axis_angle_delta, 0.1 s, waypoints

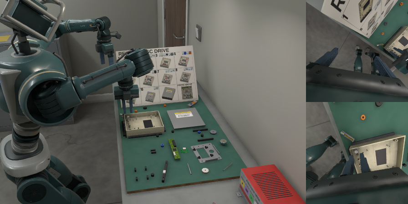R 409 10 82, 0 0 -100, 93 -37 0, 19. L 412 238 237, 0 0 -100, 0 -100 0, 110. Base. Camera -63 -1109 762, 42 78 -47, 87 -49 -3

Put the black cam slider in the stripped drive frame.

right position: 0.0 0.0 0.0; rotation: 0.00 0.01 -1.00 27.3
left position: 0.1 0.0 0.1; rotation: 0.54 -0.84 0.04 0.3
base: 0.0 0.0 0.0
